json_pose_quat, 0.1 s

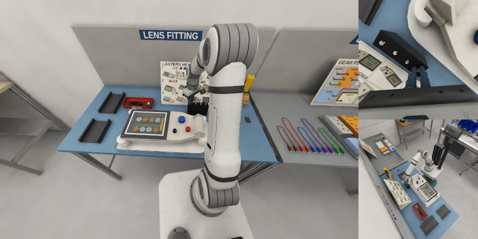R 576 -19 91, 1 0 -100, -56 83 0, 8. Base. Head -8 51. Camera -1 139 641, 62 -9 -78, -14 -99 0
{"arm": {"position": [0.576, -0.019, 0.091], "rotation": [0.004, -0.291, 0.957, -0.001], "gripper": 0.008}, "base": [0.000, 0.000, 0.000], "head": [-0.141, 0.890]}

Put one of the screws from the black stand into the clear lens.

{"arm": {"position": [0.576, -0.019, 0.092], "gripper": 0.000}}
